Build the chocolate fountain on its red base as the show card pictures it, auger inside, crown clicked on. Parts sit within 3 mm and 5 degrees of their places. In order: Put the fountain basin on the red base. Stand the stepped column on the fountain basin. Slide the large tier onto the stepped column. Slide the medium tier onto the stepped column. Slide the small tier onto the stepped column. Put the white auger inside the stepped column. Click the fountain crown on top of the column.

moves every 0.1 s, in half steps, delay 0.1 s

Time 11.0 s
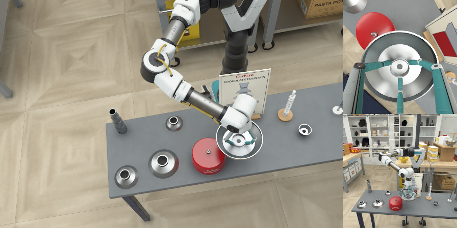C561 R526838398500600500587500549054t500467698i528517699m471519699e447740438

R366488480
R379508479
R399528480
R429540486m538473485e469514524
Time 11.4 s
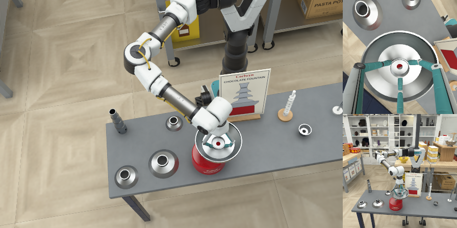C561 R506837395500600500587500549054t500467698i528517699m471519699e436741445

R461542492
R484532499
R496518502
R501506502
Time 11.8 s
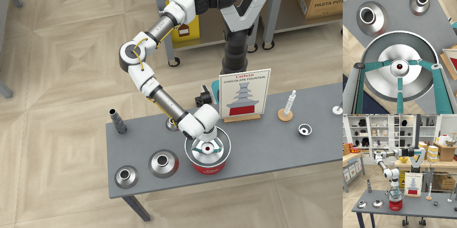C561 R497845393500600500587500549054t500467698i528517699m470518699e433744448

hold
hold
hold
R506500504
R510504502499500498500
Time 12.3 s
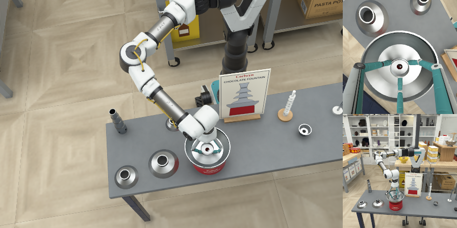C561 R497845393500600500587500549054t500467698i528517699m470518699e433744448

R510514502
R505520502
R504526503
R502526504
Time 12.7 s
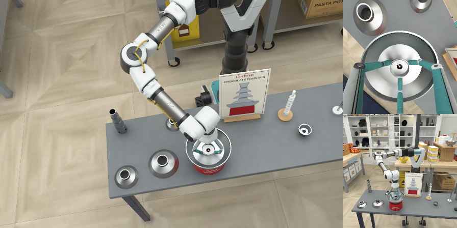C561 R498848393500600500587500549054t500467698i528517699m470518699e434745447

R502524504
R502520504
R503512501
hold
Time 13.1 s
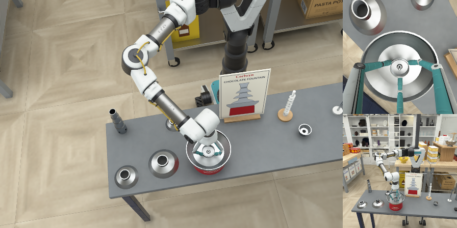C561 R498853393500600500587500549054t500467698i528517699m470518699e434747446

R501500502t500530492i464476485m538473484
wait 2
Rt500515497i481487495m520486495
R501498502t500500499i500500501m500500501
R501496502t500499500i501500500m499500500
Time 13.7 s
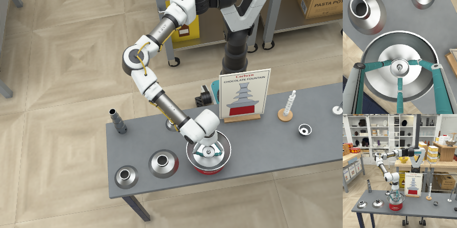C561 R498854393500600500587500549058t500465698i529518700m469519700e435747446

R501492502t500499500i501501500m499501500
R502478504t500499500i501501499m499500499
R502460504t500498500i502501500m498501500
R500434504t500495501i505502500m496501500
R495416504t500496501m497501500
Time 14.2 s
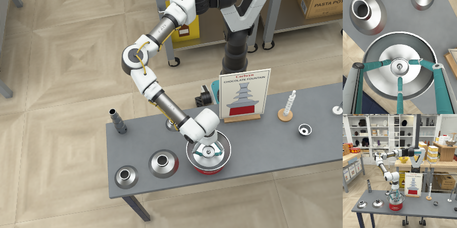C561 R498851393500600500587500549061t500463698i531519699m467520699e434746447

R474408515
R448408525
R420416536e434474570
R399424544
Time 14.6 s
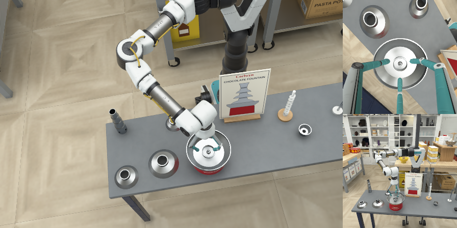C561 R492835395501600499587500549069t500460699i535520699m465521699e426741455

R388434549
R383442552
R379450554
R377456553
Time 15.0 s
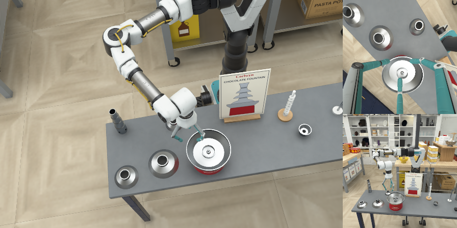C561 R476825402501600499587500549069t500460699i535520699m465521699e416740467

R377460553
R376464555
R375468554
R373472555
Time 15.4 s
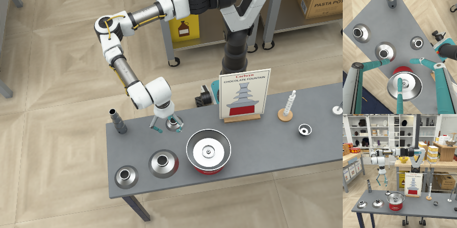C561 R455819410501600499587499549069t500460699i535520699m465521699e406744486

R373474555
R372476557
R372480557e486532587
R371486555e491536582
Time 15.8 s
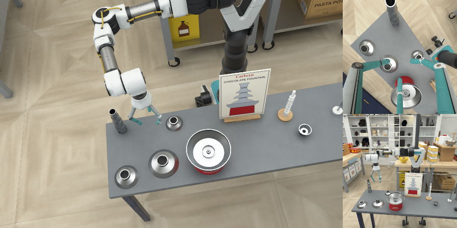C561 R433815419501600500587499549069t500460699i535520699m465521699e401749503

R371492555
R373500555
R376508555
R379518554e501520553
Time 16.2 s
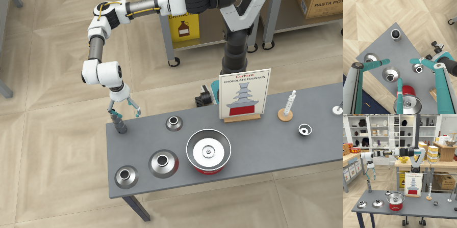C561 R410813428501600500587499549069t500460699i535520699m465521699e399754517

R397530545e502520541
R422542536
R455546522
R479540512
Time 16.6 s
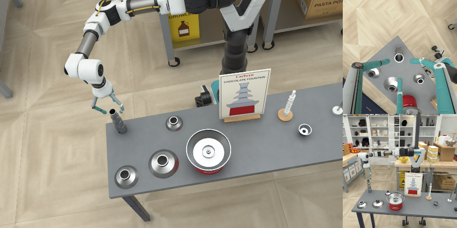C561 R392818436501600500587499549069t500460699i535520699m465521699e400758525

R494526505
hold
R503504501
hold
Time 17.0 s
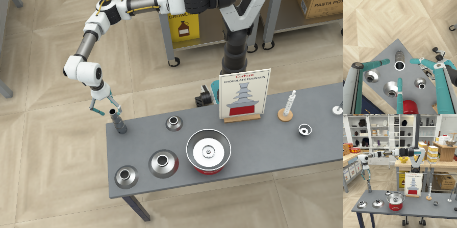C561 R389824437501600500587499549069t500460699i535520699m465521699e400758526

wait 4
R503496501
hold
hold
R504514500t500505500i495497500m505497500
R504532500501500502500t500511500i490494500m510494500
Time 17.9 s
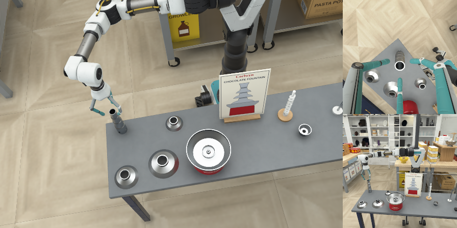C561 R389825437500600500587500549066t500461699i534520699m465520699e400758526

R503542501t500512500i490494500m510494500
R503540501t500512500i490494500m510494500e501506497
R504528503t500512500i490494500m510494500
R504516503t500503499i496498499m504497499
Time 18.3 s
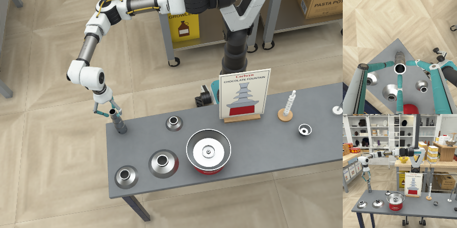C561 R389831437500600501587500549038t500475699i522513699m477513700e400758526

Rt500507498i490495497m510494497
Rt500511496i486492495m513492495
Rm513493496
R503498501t500508498i490493497m509495497
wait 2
R504484500
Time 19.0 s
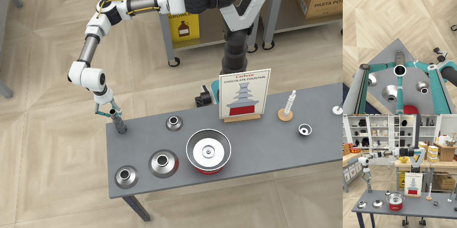C561 R389833437500600500587500549029t500479698i518511699m482510698e400759526

R510468497
R531448490
R558434481
R585428468t500509498i489492496m510494497e498490463
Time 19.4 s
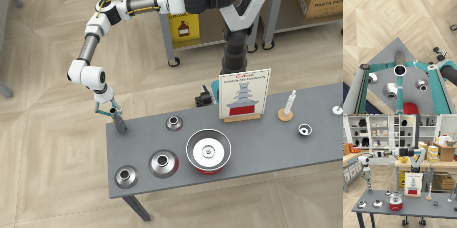C561 R392828436500600500587500549029t500479698i518511699m482510698e400758526

R603430461t500510497i487491495m512493496e498486450
R614434456t500511497i486490495m513492496e499482438
R619438456t500512496i485489494m514492495e501476433
R621440455
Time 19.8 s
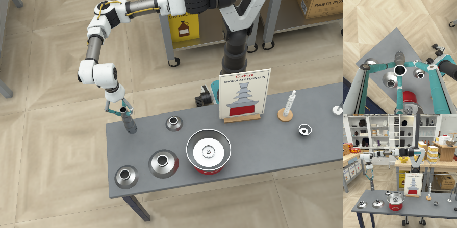C561 R409817429499600500587501549029t500479698i519510699m482510698e399756519

R621442455
R621444455
R622446454
R622446454
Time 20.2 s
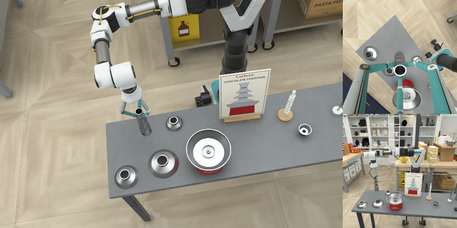C561 R431806420499600500587501549028t500480698i519510699m483511698e401748502

R623448456
R623450456
R623452456
R624456454e542454408
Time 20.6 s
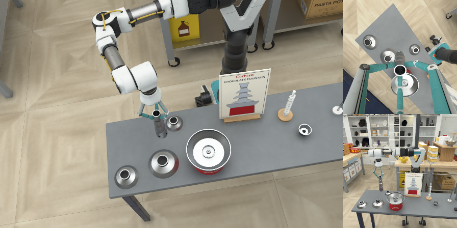C561 R449799413499600501587500549028t500480698i519510699m483511698e404743490

R626460453
R626464453
R629472454t500511497m513491495
R630484453
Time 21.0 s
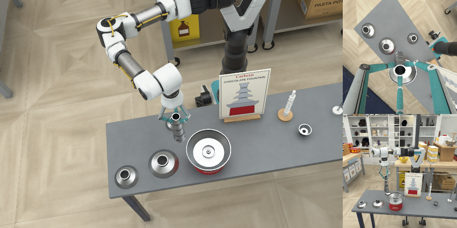C561 R470793404499600501587500549028t500480698i519510699m483511698e413735473

R629496454
R619510456e570478424
R606522462
R576540474
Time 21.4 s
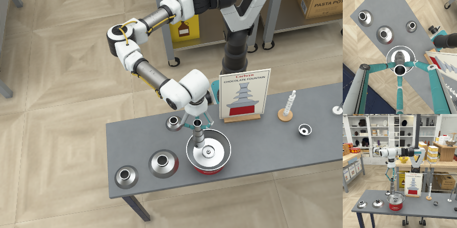C561 R491793395499600501587500549028t500480698i519510699m483510698e425729457

R549550485
R522550494
R509542500
R504526503
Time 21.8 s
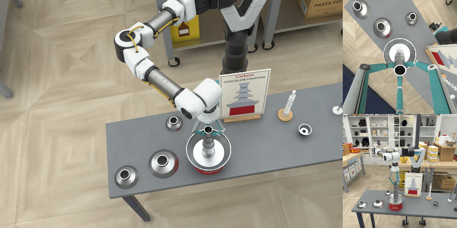C561 R499802392499600501587500549028t500480698i519510699m483510698e432730450

hold
R502502504
R502498504
hold
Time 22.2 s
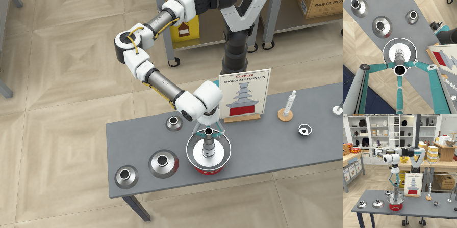C561 R499805392500600500587500549028t500480698i519510699m483510698e432732450

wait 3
R502496504
hold
hold
R499500507
R497504508497500499500
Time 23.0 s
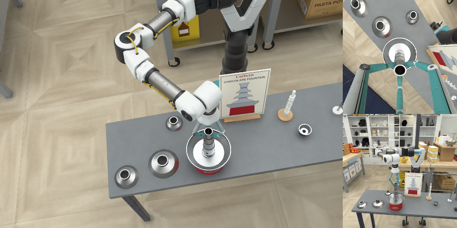C561 R499805392500600500587500549028t500480698i519510699m483510698e432732450

R497512508
R498518505i485488494m513491496
R501520502500500500500
R503520501
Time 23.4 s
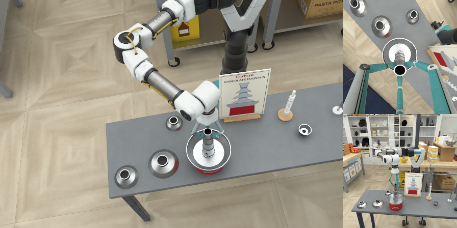C561 R498807393500600499587500549028t500479698i519510699m483510699e430733451

R501518502
R502516504
R502510504
R502506504
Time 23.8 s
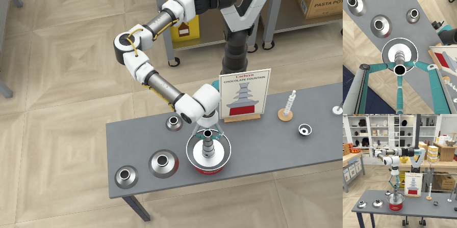C561 R498811393500600500587500549028t500479698i519510699m483510699e431734451

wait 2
Rt500509498i488492496m509493497
R501498502t500503499i496497499m503498499
R501496502t500499500i501500500m500501500
R504492503t500499500i501501500m499501500
R504478503t500499500i502501500m499501500
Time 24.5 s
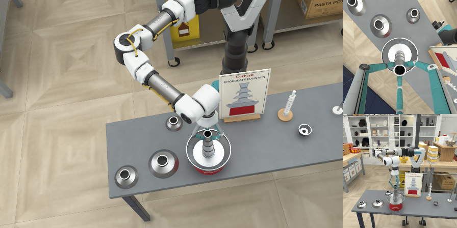C561 R498812393500600500587500549031t500478699i520510699m482510699e430734451

R502462504t500498500i502501500m498501500
R499442503t500494500i505503500m494503500
R490432503t500488500i509506500m489506500e495476509
R467442500t500484501i513508501m486508501
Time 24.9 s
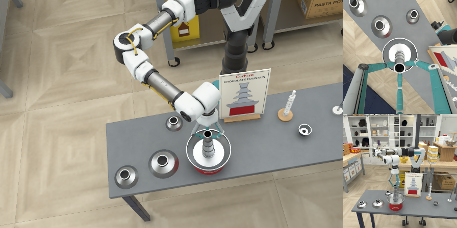C561 R498807393500600500587500549038t500474699i523512699m479512699e430733451

R441462497t500487501i512508501m487507501
R414496497t500492500m492505500
R397526494t500497500
R391556495
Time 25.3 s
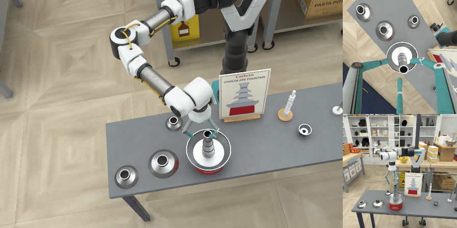C561 R487800392500600500587500549073t500457699i537521700m463521700e424732457

R394576496
R401590497
R407596496
R412604496
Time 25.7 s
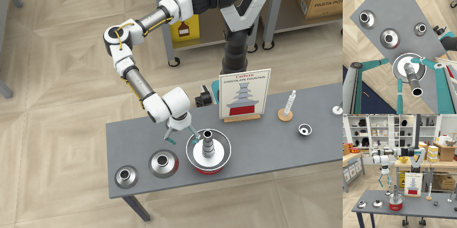C561 R469814391501600500587500549074t500456700i538522700m462522699e417739465

R417608498e480530527
R423614497e485528519
R430616498e492528511
R437620497e497530504
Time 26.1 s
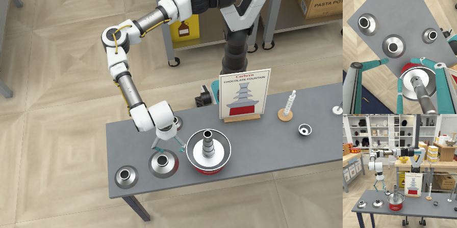C561 R455833390500600500587500549075t500456700i538522700m462522699e415744468

R442618499
R452610501
R463596502
R479572501
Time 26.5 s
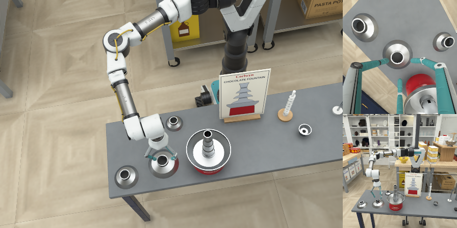C561 R446853389500600500587500549075t500456700i538522700m462522699e415749467

R489550501
R496528502
R501514502
hold
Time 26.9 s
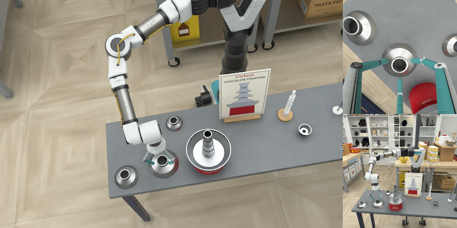C561 R443861389500600500587500549075t500456700i538522700m462522699e416751466

hold
hold
hold
R504502503t500505500i495497500m504497500
R504510503
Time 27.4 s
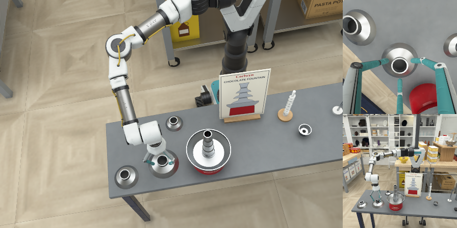C561 R443862389500600500587500549074t500456700i538522700m462522699e416751466

R503514501t500505500i495497500m504497500
R503516501t500505500i495497500m504498500
R503516501t500505500i495497500m504498500
R502516504t500505500i495497500m504498500
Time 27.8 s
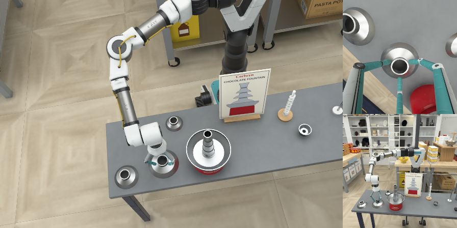C561 R443865389500600500587500549060t500464700i531518700m468518699e417752465

R502512504t500505500i495497500m504498500
Rt500505500i499500499m504498500
R503502501t500500499m504498500
Rt500504499i494496498m504498499
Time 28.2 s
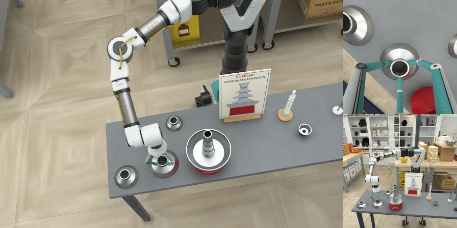C561 R443867389500600500587500549053t500468700i528516700m471517700e418753465

Rt500510498i485491497m511493497
Rt500517496i477487494m519489494
Rt500518496i476487493m520488494
hold
R502490504m521489494
R504476503t500516496i477486493
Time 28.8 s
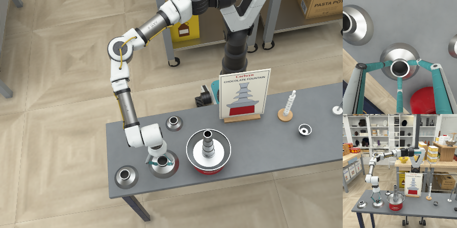C561 R443867389500600500587500549049t500470699i527516699m473516699e418753464

R506452504
R511422504
R517398503
R523378502
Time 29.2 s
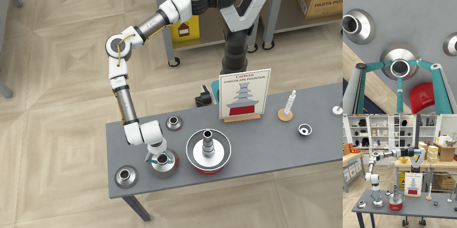C561 R444859389500600499587500549049t500470699i527516699m473516699e416751466

R529370504
R533366504
R538366504
R539366503
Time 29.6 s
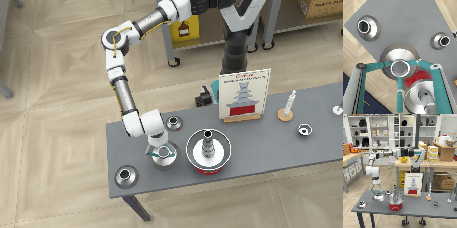C561 R449838389500600499587500549049t500470699i527516699m473516699e414746469

R544366503e509462491
R548368503e510458489
R555370504
R563376507
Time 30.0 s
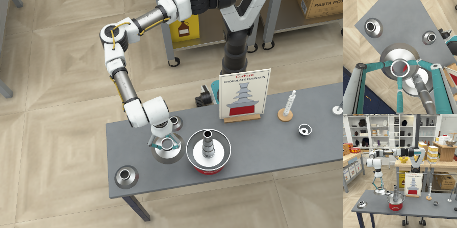C561 R456816389500600499587500549049t500470699i527516699m473516699e414740469

R574384506
R585392506
R599404508
R609416510e544462454
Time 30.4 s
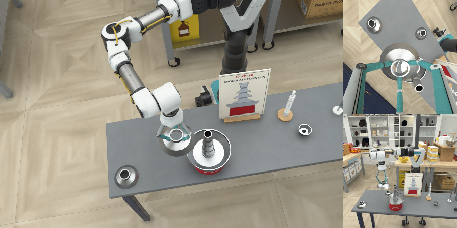C561 R469797389500600499587500549049t500470699i527516699m473516699e418734464

R615438513e547462455
R616462515
R605494516
R590522517
